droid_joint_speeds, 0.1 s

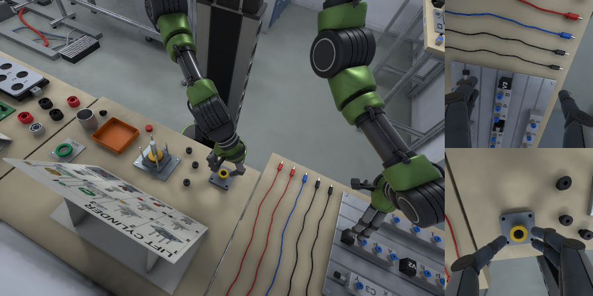R joints -46 21 56 30 -49 129, 434 206 63, 0 -3 -100, -13 -99 3, 39, tips 0 -28 145, 12 28 147, -12 28 147. L joints 41 32 51 -27 -114 -45, 442 594 139, 0 0 -100, -100 0 0, 126, tips 0 75 145, 12 -74 147, -12 -74 147. Torso joints 845. Base. Camera 807 267 726, -56 -12 -82, -35 93 10

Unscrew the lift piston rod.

[0.23, -0.35, 0.89, -0.43, -0.42, 0.84, 0.67, 0.000, 0.000, 0.000, 0.000, 0.000, 0.000, 0.000, 0.000, 0.000, 0.00, 0.00, -0.01, 0.00, 0.00, 0.00, 0.00, 0.000, 0.000, 0.000, 0.000, 0.000, 0.000, 0.000, 0.000, 0.000, 0.000, 0.000, 0.000, 0.00]
